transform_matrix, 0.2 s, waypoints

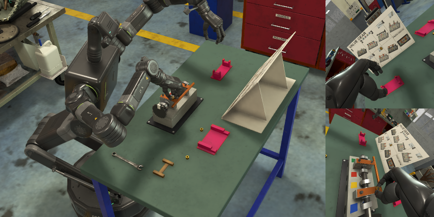R 448 -83 990, -1 0 -100, 83 55 -1, 0, tips 14 36 124, 16 58 125, 7 44 65, -10 40 58, -22 40 53. L 568 283 1062, 0 0 -100, -93 37 0, 46, tips 14 -16 125, 24 -76 125, 6 -77 125, -10 -40 66, -21 -39 59. Camera 797 -1372 2119, -22 71 -67, 97 23 -7
right matrix: -0.550 0.835 -0.009 0.448 0.835 0.550 0.001 -0.083 0.006 -0.007 -1.000 0.990; gripper: 0.000; thumb: 0.014 0.036 0.124; index: 0.016 0.058 0.125; middle: 0.007 0.044 0.065; ring: -0.010 0.040 0.058; little: -0.022 0.040 0.053
left matrix: -0.372 -0.928 0.000 0.568 -0.928 0.372 0.000 0.283 0.000 0.000 -1.000 1.062; gripper: 0.046; thumb: 0.014 -0.016 0.125; index: 0.024 -0.076 0.125; middle: 0.006 -0.077 0.125; ring: -0.010 -0.040 0.066; little: -0.021 -0.039 0.059

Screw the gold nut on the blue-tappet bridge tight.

right matrix: -0.094 0.996 -0.007 0.447 0.996 0.093 -0.004 -0.083 -0.003 -0.008 -1.000 0.990; thumb: 0.017 0.048 0.120; index: 0.018 0.046 0.120; middle: 0.007 0.044 0.063; ring: -0.010 0.041 0.057; little: -0.021 0.041 0.052
left matrix: -0.372 -0.928 0.000 0.568 -0.928 0.372 0.001 0.283 -0.001 0.001 -1.000 1.062; thumb: 0.015 -0.016 0.124
